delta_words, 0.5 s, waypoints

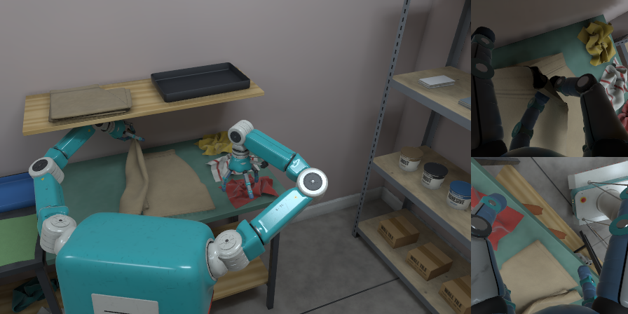R 20 874 1148, 0 100 -1, -91 -1 -41, 114, tips 0 -64 124, 92 0 112, 0 63 124, -92 0 112. L -464 907 1564, 54 61 58, 41 -79 46, 0, tips 0 8 121, 75 0 122, 0 -5 119, -75 0 122. Base. Camera 1858, 0 55 83, 100 0 0

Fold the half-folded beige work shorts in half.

R left 103 down 36 away 18 ccw 4 close 32t500515500i504500497m500480499r496500497 L right 0t500489493i501500499m500514491 B500500500
